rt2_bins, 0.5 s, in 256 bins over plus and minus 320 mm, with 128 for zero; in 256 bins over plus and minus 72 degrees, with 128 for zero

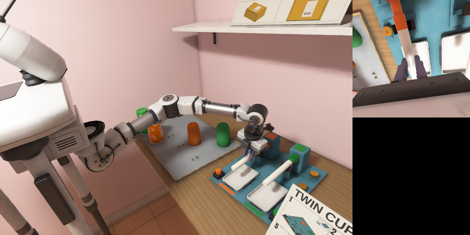R 796 -216 902, -2 15 -99, 10 -98 -16, 19. Base. Camera 271 -697 1508, 37 80 -48, 86 -48 -15

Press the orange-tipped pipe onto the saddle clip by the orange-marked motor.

0 133 128 128 128 128 128 255 128 128 128
